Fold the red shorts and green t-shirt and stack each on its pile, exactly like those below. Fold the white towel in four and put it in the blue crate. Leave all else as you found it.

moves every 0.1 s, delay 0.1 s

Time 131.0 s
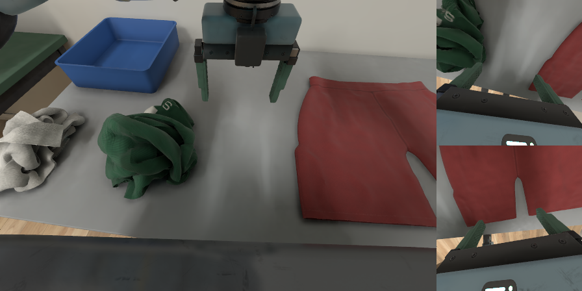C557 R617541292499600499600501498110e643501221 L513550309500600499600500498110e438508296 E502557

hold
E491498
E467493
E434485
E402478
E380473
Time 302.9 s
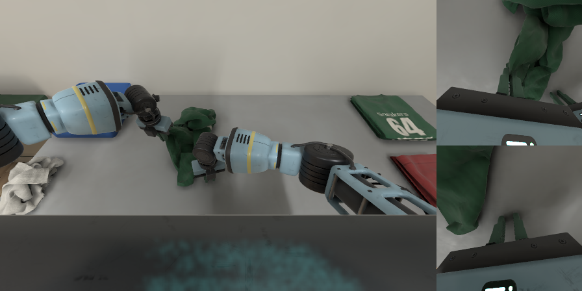C552 R494653327500600500596500527012e565581301 L448628360504598517597500475004e397553296 E500552

hold
hold
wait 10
R503491503501501500500 L501493501501500499500
R506479505502501500500 L502486502502500499500
R507471507503501500500 L503481502503500499500
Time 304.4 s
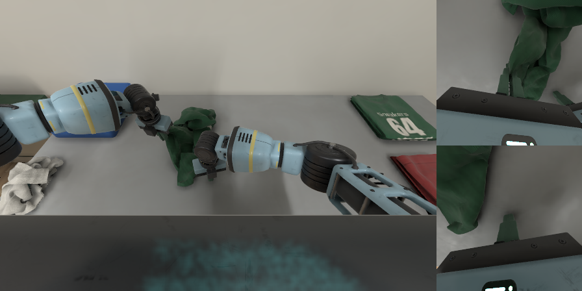C552 R495651328499600501596500526000e566581301 L448626360505598518597500475004e396553296 E500552

R508469506503502500500e513483508 L504480501503500499500
R510465508503503501500e515480508 L504477502503500499500
R510462510503502501500 L505474503503500499500
R511461512504502501500 L505473503503500499500
R512461512505502501500 L505472503504500499500
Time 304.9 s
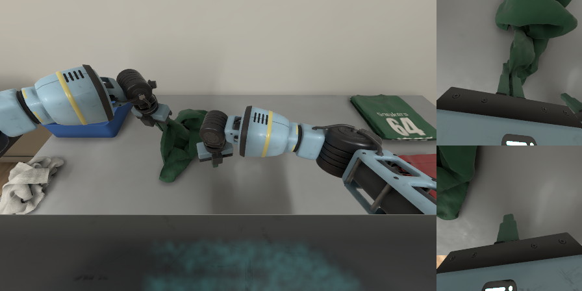C552 R500632333498600508597500523000e574572305 L451614362506597524597500475004e394547295 E500552

R513458514506501501500 L506469503505500499500
R513456516507500501500 L506468503505500499500e498483500
R514456516507500502500 L506468503504500499500
R515456517507501502500e516475503 L506467503504500499500
R515455519508501501500 L506466504505500499500
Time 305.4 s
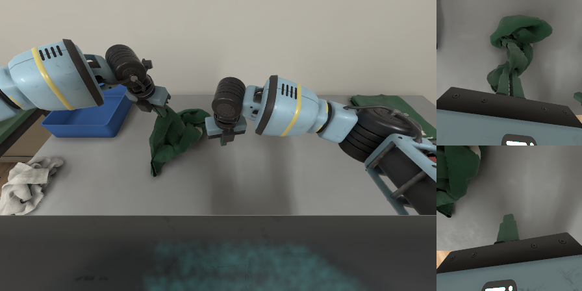C552 R508608341495598520598500521000e583561307 L454596364508595532597500475004e393540294 E500552

R514456519508501501500 L505467504505500499500
R515458518507500501500 L505467503504500499500
R515458519507500501500 L506468503504500498500
R515460520507501502500 L506469503504500498500
R514462519507501502500 L505470503504500499500
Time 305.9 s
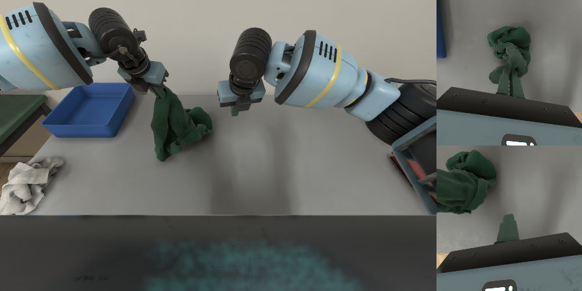C552 R516584352493594534598500520000e591548307 L457578366510591540597500475004e393533294 E500552

R514464519507501501500e508480498 L505471503504500499500
R513466518506500501500 L505474503504500499500
R512470517506500501500 L505476503504500499500
R511473516505501501500 L504479502503500499500
R510476515505501501500 L503481502503500499500
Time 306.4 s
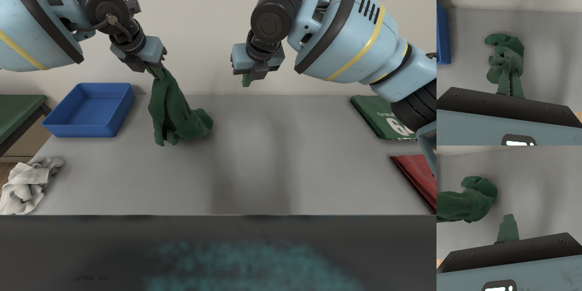C552 R523566362491589545598500519000e595539306 L460564367512588546597500475004e394527294 E500552

R508480512504500501500 L502485502
R505489507502500500500 L501491501501500500500
hold
hold
L500500500
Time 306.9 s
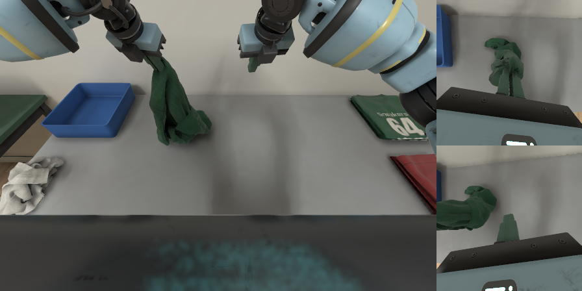C552 R526558367491587549598500519000e596536306 L461558368512587548597500475004e395524294 E500552

hold
hold
hold
E500488
E500465
